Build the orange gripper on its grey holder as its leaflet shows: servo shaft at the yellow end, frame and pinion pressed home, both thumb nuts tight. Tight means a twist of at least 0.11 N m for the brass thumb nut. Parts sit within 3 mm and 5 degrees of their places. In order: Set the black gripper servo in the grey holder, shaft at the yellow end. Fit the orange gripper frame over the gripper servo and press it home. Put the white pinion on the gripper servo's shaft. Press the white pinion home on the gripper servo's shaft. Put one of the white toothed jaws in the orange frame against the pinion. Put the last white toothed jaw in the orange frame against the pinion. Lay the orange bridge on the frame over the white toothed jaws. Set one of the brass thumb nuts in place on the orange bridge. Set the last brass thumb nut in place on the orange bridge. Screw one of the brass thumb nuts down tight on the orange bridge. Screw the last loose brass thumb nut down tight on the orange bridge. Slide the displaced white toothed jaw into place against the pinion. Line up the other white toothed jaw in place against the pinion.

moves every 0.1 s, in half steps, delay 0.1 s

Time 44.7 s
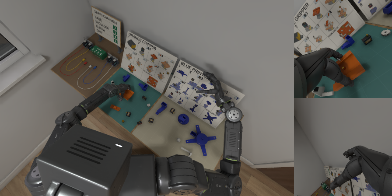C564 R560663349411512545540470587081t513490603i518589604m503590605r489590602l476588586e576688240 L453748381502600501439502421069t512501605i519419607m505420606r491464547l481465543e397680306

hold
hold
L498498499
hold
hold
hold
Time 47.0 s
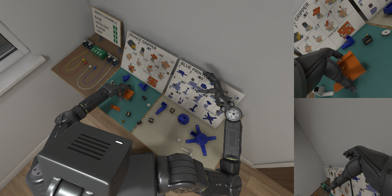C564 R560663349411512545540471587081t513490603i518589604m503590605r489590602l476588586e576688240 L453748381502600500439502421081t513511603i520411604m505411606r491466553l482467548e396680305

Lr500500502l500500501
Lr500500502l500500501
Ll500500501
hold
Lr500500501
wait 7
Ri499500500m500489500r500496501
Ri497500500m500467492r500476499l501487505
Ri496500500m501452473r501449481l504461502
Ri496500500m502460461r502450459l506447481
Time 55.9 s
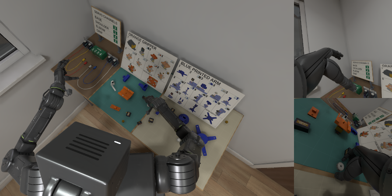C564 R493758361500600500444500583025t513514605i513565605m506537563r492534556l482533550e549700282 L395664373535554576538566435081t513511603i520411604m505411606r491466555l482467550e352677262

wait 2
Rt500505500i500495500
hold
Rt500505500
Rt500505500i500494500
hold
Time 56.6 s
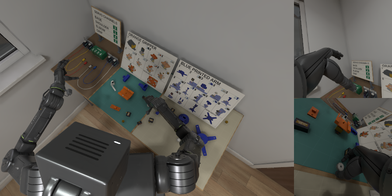C564 R493758361500600500444500583019t513518605i513562606m506537563r492534556l482533550e549700282 L394665373535554576538566435081t513511603i520411604m505411606r491466555l482467550e352677262

Rt500504500i500494500
Rt500504500i500493500
Rt500505500i501493500
Ri501492499
Rt500505500i501490499
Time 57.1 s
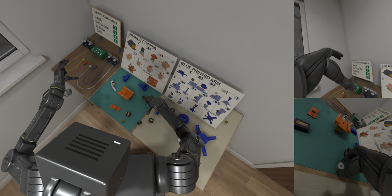C564 R493758361500600500444500583010t513524605i512558606m506537563r492534556l482533550e549700282 L394665373535554576538566435081t513511603i520411604m505411606r491466555l482467550e352677262

Rt500502499i501493498
Rt500507498i501490498m500500498r500500498l500500498
Rt500508497i501489497m500500497
Rt501510497r500500497
Rm500500497l500500498
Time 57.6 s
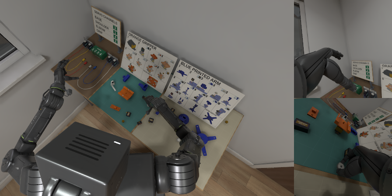C564 R493758361500600500444500583009t513525604i512555606m506537560r492534554l482533549e549700282 L394665373535554576538566435081t513511603i520411604m505411606r491466555l482467550e352677262

Rt501508498m500500497r500500498
hold
Rm500500497r500500498l501500498
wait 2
Rm500500498r500501498l500501498
hold
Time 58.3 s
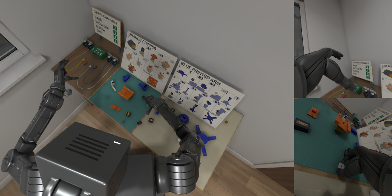C564 R493758361500600500444500583008t513525604i512555606m506537555r492534550l482534545e549700282 L394665373535554576538566435081t513511603i520411604m505411606r491466555l482467550e352677262

hold
hold
Rr500501499
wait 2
R503480497
R503458497
R501430498t500506499i501491498
R498412499504500501500t500505499i501493498m500500501r499500501l500500501
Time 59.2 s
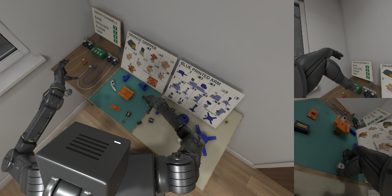C564 R494755361500600500444500583008t513525604i512555606m506537554r492535548l482534544e549700282 L395665373535554576538566435081t513511603i520411604m505411606r491466555l482467550e352677262

R490402499515498506500m500500502
R480402498530498513500r500500502
R465412498546498522500t500508498l500500501
R454426499559500528500i501493498
R441434503568500532500t500509498i501492498
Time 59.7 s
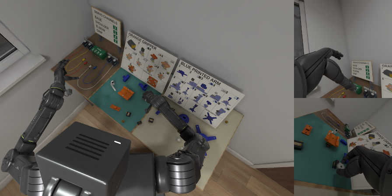C564 R490737362493598516444482581009t513524605i513554606m506537556r492535550l482534545e554699280 L395665373535554576538566435081t513511603i520411604m505411606r491466555l482467550e352677261

R426442512564502531500t501510498i501491498m500500499r500500499l500500499
R409456532534504518500t501509498
R393474552497508503500r500500498
R384490570464512489500t501507498i501492498e373486615
R384502576442514479500i502491498e367454649
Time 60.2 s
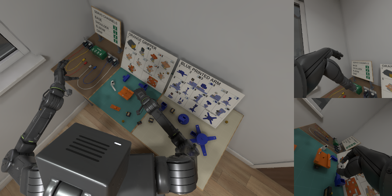C564 R473728368481590540451456575008t513525605i512555606m506537555r492535549l482534544e543705274 L395664373535554576538566435081t513511603i520411604m505411606r491466555l482467550e352677262

R389512574435514473500t501508498e359428653
R402524565437512473500
R429542544454508478500
R458560521472504488500e424450553
R484560506488502492500e464472525
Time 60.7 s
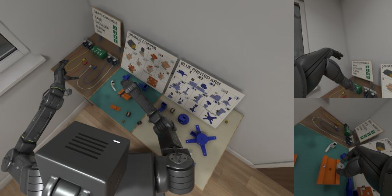C564 R454734381498600503453496588008t513525605i513555606m506537555r492535548l482534544e516694300 L394665374535554576539566435081t513511603i520411604m505411606r491466555l482467550e352677262

R498550499e488486513
R502530499e496492507
hold
R502504499t501506498i500493498
Rt501505499i500494499m500500501r500500501
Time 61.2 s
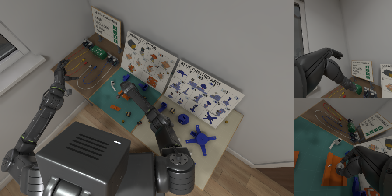C564 R452742381500600500454500589008t513525605i513555606m506537555r492535548l482534544e512691303 L395665373535554576538566435081t513511603i520411604m505411606r491466555l482467550e352677262

Rt501506498r500500502l501500501
Rm500500502
hold
hold
hold
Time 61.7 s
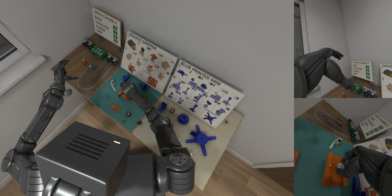C564 R452742381500600500454500589008t514525604i513555606m506537557r492535550l482534545e512691303 L394665373535554576538566435081t513511603i520411604m505411606r491466555l482467550e352677262

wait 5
R501500496503496503500
R502504494507490504500
R502506494509488505500
R502506494509490505500
hold
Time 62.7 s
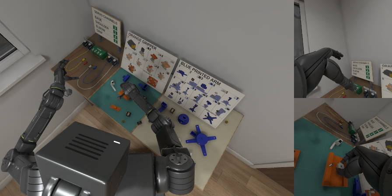C564 R452743381498600503450496587008t514525604i513555606m506537557r492535550l482534545e513692303 L394665373535554576538566435081t513511603i520411604m505411606r491466555l482467550e352677262

R503502497504496501500
hold
R502500499
hold
Rt500505499i501493498l500500501
hold
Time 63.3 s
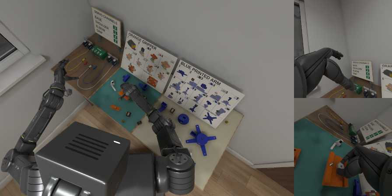C564 R452743381498600505448494585008t514525604i513555606m506537557r492535550l482534545e514693302 L394665373535554576538566435081t513511603i520411604m505411606r491466555l482467550e352677262

hold
hold
hold
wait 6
R501498498498502499500
R501500498494502498500
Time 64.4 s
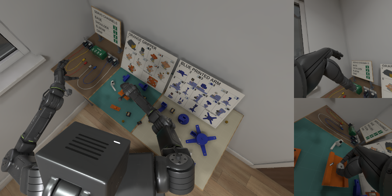C564 R452743381498600505448494585009t513524604i513554606m506537557r492535550l482534546e514692302 L394665373535554576538566435081t513511603i520411604m505411606r491466555l482467550e352677262

R501500498492502498500
hold
R502500499
R502500499
hold
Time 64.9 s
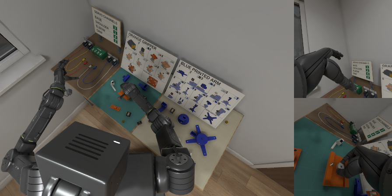C564 R452744381499600502449498586009t513524604i513554606m506537557r492535550l482534546e513691303 L394665373535554576538566435081t513511603i520411604m505411606r491466555l482467550e352677262

R501500498
R501502498
hold
hold
R503500497
R503502497
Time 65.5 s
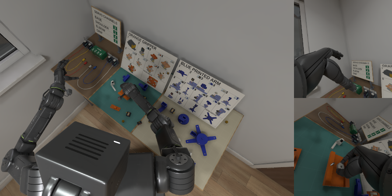C564 R452744381499600502449498586009t513524604i513554606m506537557r492535550l482534546e513691303 L394665373535554576538566435081t513511603i520411604m505411606r491466555l482467550e352677262

R503504497
R503506497
R502508499
hold
R501504498
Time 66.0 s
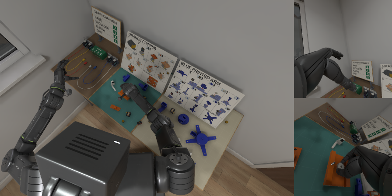C564 R452745381499600502449498586009t513524604i513555606m506537557r492535550l482534546e512691303 L394665373535554576538566435081t513511603i520411604m505411606r491466555l482467550e352677262

hold
hold
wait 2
Rt500503499i501497499
Rt500501500i500499500
Rt500499500i500501500
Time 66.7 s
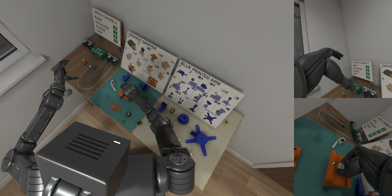C564 R452746381499600502449498586009t513524604i513555606m506537557r492535550l482534546e512691303 L394665373535554576538566435081t513511603i520411604m505411606r491466555l482467550e352677262

Rt500498500i499502500
Rt500498500i500502500
Rt500498500i500502500
R503498497i500502500m500500501r500500501l500500501
Rm500499503r500500502
Ri500500499m499500504l500500501
Rm499500504r500500502l500500501
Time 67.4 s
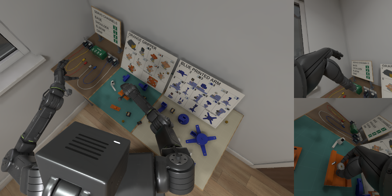C564 R452746381499600502449498586014t513521604i513558606m506536559r492535552l482534547e512691303 L394665373535554576538566435081t513511603i520411604m505411606r491466555l482467550e352677262

Rm500500502l500500501
Rm500500502r500500502l500500501
Rl500500501
hold
Rr500499501
Ri500499500r500499501l501499502
R502496499
R504488501l500499501
R506482502
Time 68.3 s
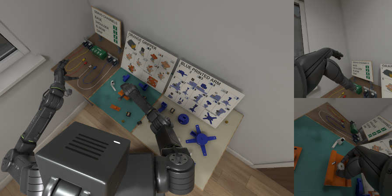C564 R452746381499600502449498586013t513521604i513557605m505536562r492534555l482533550e512692303 L394665373535554576538566435081t513511603i520411604m505411606r491466555l482467550e352677262

R506480502
R504484499
R502488499
hold
R502496499
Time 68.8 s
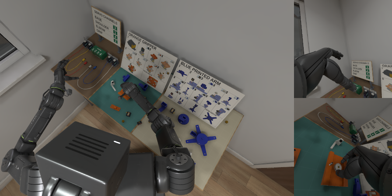C564 R453743381499600502449498586013t513521604i513557605m505536562r492534555l482533550e513691303 L394665373535554576538566435081t513511603i520411604m505411606r491466555l482467550e352677262

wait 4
Rt500501500
Rt500505500i500496500
hold
Rt500505500i500496500
Rt500504500i500496500
